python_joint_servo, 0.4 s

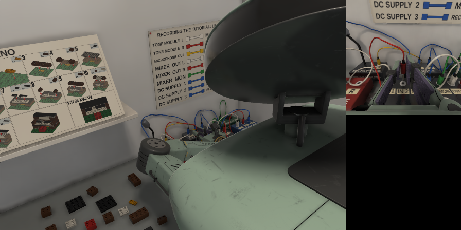R joints -10 97 108 109 -10 -96 70, 814 -314 111, 99 0 -10, 0 -100 1, 13. Torso joints 581. Base. Camera -19 294 706, 78 -45 -43, -53 -84 -8
arm.servo_j([-0.170, 1.697, 1.881, 1.910, -0.167, -1.674, 1.215])
arm.gripper.move(0.013)
torso.move(0.581)
base.move(0.000, 0.000, 0.000)

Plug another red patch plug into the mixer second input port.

arm.servo_j([-0.164, 1.676, 1.906, 1.901, -0.129, -1.679, 1.188])
arm.gripper.move(0.007)
